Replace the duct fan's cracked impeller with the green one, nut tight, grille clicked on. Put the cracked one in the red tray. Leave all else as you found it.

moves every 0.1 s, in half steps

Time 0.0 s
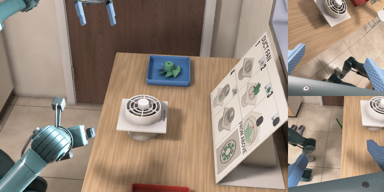C538 R452689452502563578597481513110e397696378 L463675573524568431424469443110e389677628

hold
B505500500
B518500500
B533500500
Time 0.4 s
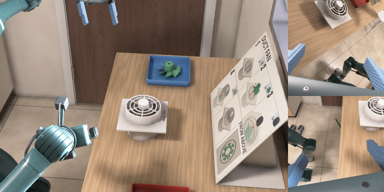C538 R456689452502563578597481512110e400696378 L467675573524568431424469443110e391677628

B541500501
B537500501
B523500500
hold
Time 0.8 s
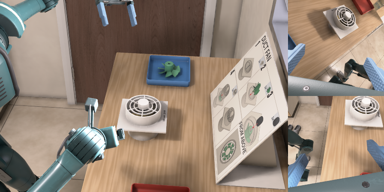C538 R471689452502563578597482513110e415696377 L481675572524568431424469443110e406677628

hold
hold
hold
hold
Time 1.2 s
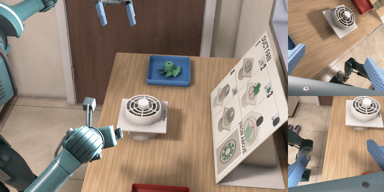C538 R469689452502563578597481513110e414696377 L480675572524568431424469443110e405677628

hold
hold
R505504511503506500500 L504504488502498501460
R510512524506512502500 L509510474506494502460
R517522545512522504500 L516518450512490504460
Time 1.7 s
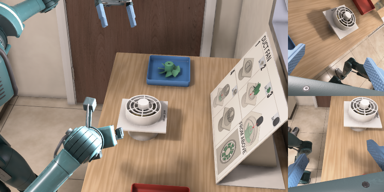C538 R470690454505561579598481508110e414697378 L481676570525570433425469441110e407678627

R526532563519532504500 L523524430516484505500
R532538575524540505500 L528530414519482504500
R536542580525544506500 L531534406521480505500
R536542583527546507500 L532534405522478506460
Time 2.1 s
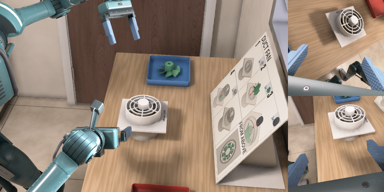C538 R477698469524550583597486480110e412706381 L486682553529579446434475429096e421681620

R536542583528546506500 L531534406522478506460
R534538576525544503500 L529532405521478505465
R529532568522538504500 L529532405521478505500
R522524551518528503500 L529532405522478504500
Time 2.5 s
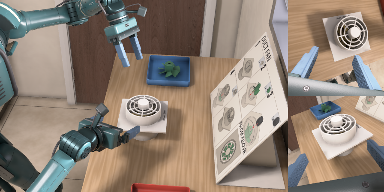C538 R484706486548536580587496450110e411718391 L493689532532588465448485416060e440681605

R515516531510518503500 L530532408521480505500
R506508512504510501500 L526530413521482505500
L522526422519482504500
R500500500 L517518443513486502500
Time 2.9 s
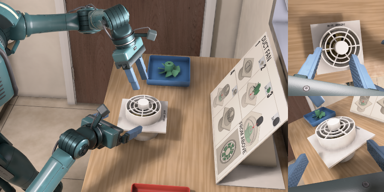C538 R486708490554532578582500443110e410723397 L498696514532593484461497408052e453678584

L510512465506492502500e516484465
L506506485e507484487
L502502494500500500500e502482501
Le499492504
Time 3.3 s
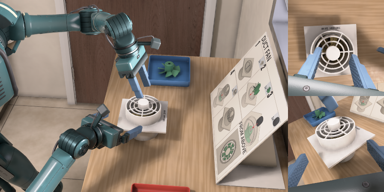C538 R486708490554532577582500443110e411723397 L500698509532594488464500407052e456674580

hold
L500500500500500500500
hold
R502502501 L502502501
R505504506 L500512503
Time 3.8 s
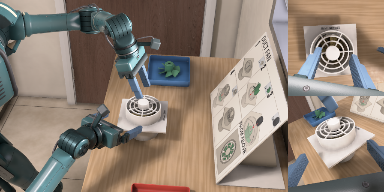C538 R486708490554532577582500443110e411723397 L500698509532594488464500407052e456674580

R513506517 L501526506
R524514532 L501542506
R530520547 L501552506
R536522553 L500548503
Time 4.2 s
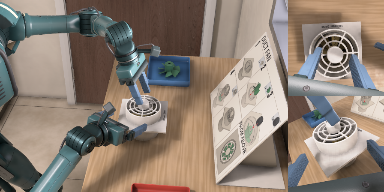C538 R490711496554532578582500443110e415725403 L500706510532594488464500407052e454678582

R535522550 L500534500
R527516537 L500518500
R516510522
R507504510 L500500500
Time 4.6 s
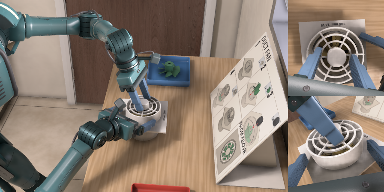C538 R496715504554533577582500443110e419727411 L500710510532594488464500407052e454681583

hold
hold
hold
R500506500 L500500500500500500460
R500514500 L500500500500500500460
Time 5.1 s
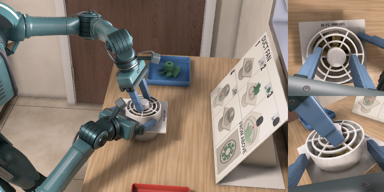C538 R496715504554532577582500443110e419727412 L500710510532594488464500407048e454681582

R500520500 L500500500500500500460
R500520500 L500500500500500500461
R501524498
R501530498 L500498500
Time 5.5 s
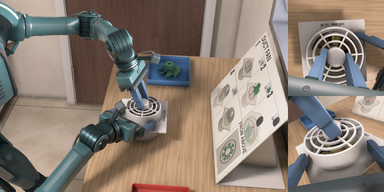C538 R497716504555530578582500443110e418728411 L500710510532594488464500407032e454681582

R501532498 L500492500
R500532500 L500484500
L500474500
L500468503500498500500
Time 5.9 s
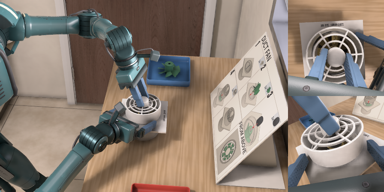C538 R497716505555528579582500443110e418728411 L500707510532594488464500407031e454679582

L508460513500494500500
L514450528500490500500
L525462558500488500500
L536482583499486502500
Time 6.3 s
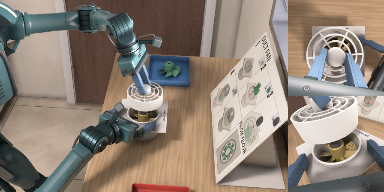C538 R497716504555528579582500443110e418728411 L502699516533594490470500405032e454675585

L542496595499486502500
L543502598500486500500
L542512595500486500500
L540524591500486500500
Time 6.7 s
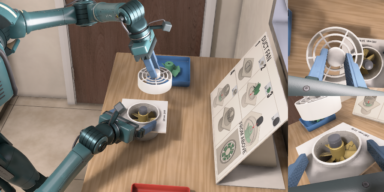C538 R497716505555528579582500443110e418728411 L510699537534594493480500402031e448675595

L533550574502484501500
L526574553500484500500
L515592531500486500500
L508592513500488500500
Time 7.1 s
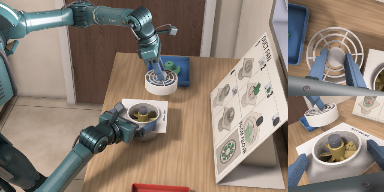C538 R497716505555528579582500443110e418728411 L515713549534594496491500400031e444680600

L503576502500490500500
L503554500500494500500
L501538498500496500500
L503526500
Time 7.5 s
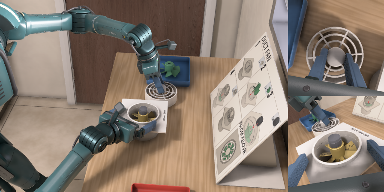C538 R497716505555528579582500443110e418728411 L516725549534594498496500400031e443686600

L503514500
hold
L502504501
hold
L502504501500500500517
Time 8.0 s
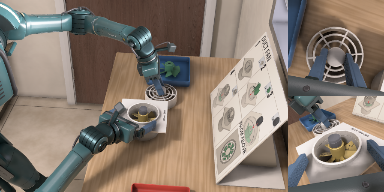C538 R497716505555528579582500443110e418728411 L515727549535594499496500400031e442686600

hold
hold
hold
L503498500
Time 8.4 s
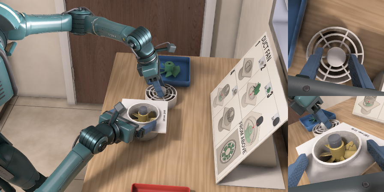C538 R497716505555528579582500443110e418728411 L515727549535594499496500400048e442686600

L503488500
L503476500500506500500
L502466497502530504500
L499460494503554507500
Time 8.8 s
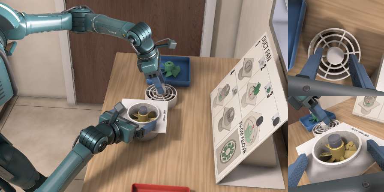C538 R497716505555528579582500443110e418728411 L515722549534594496488501401048e443684600

L496454492504574508500
L495456489505584506500
L493458483505588506500
L491464479507588507500
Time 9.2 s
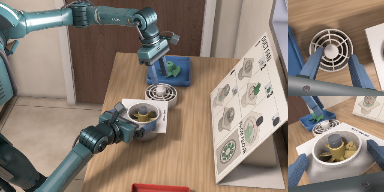C538 R497716505555528579582500443110e418728411 L514713547523596483436502424048e444679600

L489470475506588505500
L488476472507588500500
L486482468510588497500
L485488462511588495500
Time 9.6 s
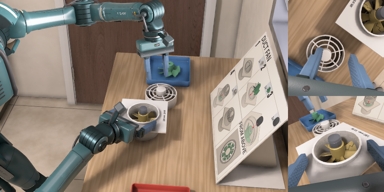C538 R497716505555528579582500443110e418728411 L511707541509597478403504478048e449675595

L485492457511588495500
L481498454509588494500
L481500451509588494500
L482502450509588494500
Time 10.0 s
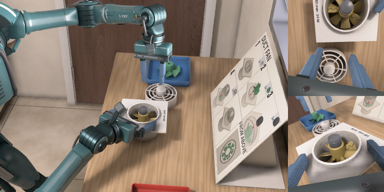C538 R497716505555528579582500443110e418728411 L507705531500598482409507541048e453672587

L482502450509588494500
L482502450509588494500e517480460
L484502451511588495500e515474459
L485504452509586494500e515476459
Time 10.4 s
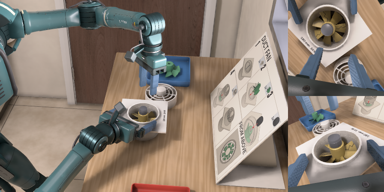C538 R497716505555528579582500443110e417728411 L503705520495600491453505588048e456668578

L486508455509586494500
Re500500500 L488512462509588494500e508478469
L492522470506586495500e503484482
L496530478502580494500
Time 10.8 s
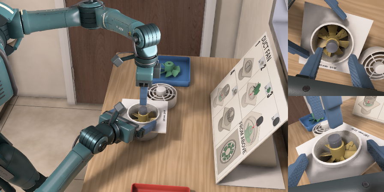C538 R497716505555528579582500443110e417728411 L500707512497600500514500599048e458665572

L499538487499560494500
L501540496500538497500
L503536500498518499500
L503530500500506500500
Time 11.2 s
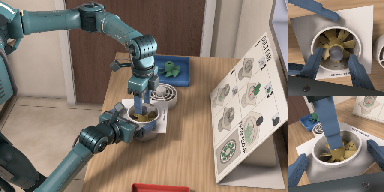C538 R497716505555528579582500443110e417727411 L499715510500600500545500589048e458668572

L503520502500500500500
L503510500
hold
L503502500
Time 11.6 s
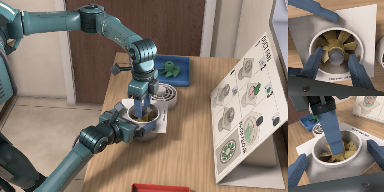C538 R497716505555528579582500443110e417727411 L499717510500600500545500589048e458669572

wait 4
L504502501
hold
hold
hold
L503504500500500500460
